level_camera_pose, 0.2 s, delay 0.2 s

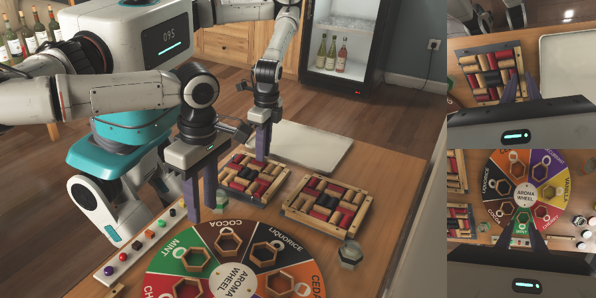R -46 501 552, 0 100 0, -59 0 -81, 40. L 110 629 929, -1 100 -1, 52 1 85, 23. Base. Camera 668, -1 55 84, 100 1 0
R488625388500600500441500419040 L527657482499600499552501585023 B500500500

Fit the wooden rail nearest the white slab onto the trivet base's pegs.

R484625385500600500431500428032 L528644483499600499552501586023
